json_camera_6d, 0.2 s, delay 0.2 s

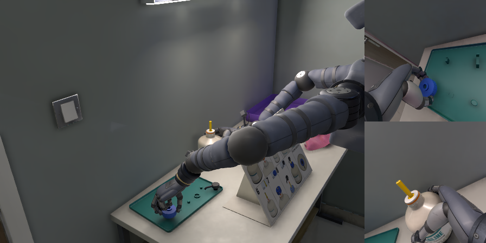R 135 96 1498, -80 56 -20, -44 -33 83, 96, tips 15 -19 119, 21 110 121, 4 110 123, -13 109 121, -28 104 102. L -47 313 1131, 6 92 39, 100 -6 1, 45, tips 14 -17 124, 24 -76 125, 7 -76 125, -10 -41 57, -22 -41 51. Base. Camera 775, -6 -92 -40
{"right": {"position": [0.135, 0.096, 1.498], "rotation": [-0.404, -0.757, -0.514, -0.439, -0.333, 0.835], "gripper": 0.096, "thumb": [0.015, -0.019, 0.119], "index": [0.021, 0.110, 0.121], "middle": [0.004, 0.110, 0.123], "ring": [-0.013, 0.109, 0.121], "little": [-0.028, 0.104, 0.102]}, "left": {"position": [-0.047, 0.313, 1.131], "rotation": [-0.031, -0.392, 0.920, 0.998, -0.065, 0.006], "gripper": 0.045, "thumb": [0.014, -0.017, 0.124], "index": [0.024, -0.076, 0.125], "middle": [0.007, -0.076, 0.125], "ring": [-0.010, -0.041, 0.057], "little": [-0.022, -0.041, 0.051]}, "base": [0.000, 0.000, 0.000]}

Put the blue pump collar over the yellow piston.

{"right": {"position": [0.134, 0.096, 1.499], "rotation": [-0.406, -0.758, -0.510, -0.436, -0.330, 0.837], "gripper": 0.096, "thumb": [0.014, -0.013, 0.120], "index": [0.020, 0.102, 0.124], "middle": [0.004, 0.108, 0.124], "ring": [-0.012, 0.105, 0.122], "little": [-0.028, 0.105, 0.102]}, "left": {"position": [-0.027, 0.238, 1.160], "rotation": [-0.095, -0.391, 0.916, 0.994, -0.089, 0.066], "gripper": 0.030, "thumb": [0.016, -0.029, 0.122], "index": [0.023, -0.070, 0.124], "middle": [0.006, -0.070, 0.124], "ring": [-0.011, -0.042, 0.056], "little": [-0.021, -0.041, 0.051]}, "base": [0.000, 0.000, 0.000]}
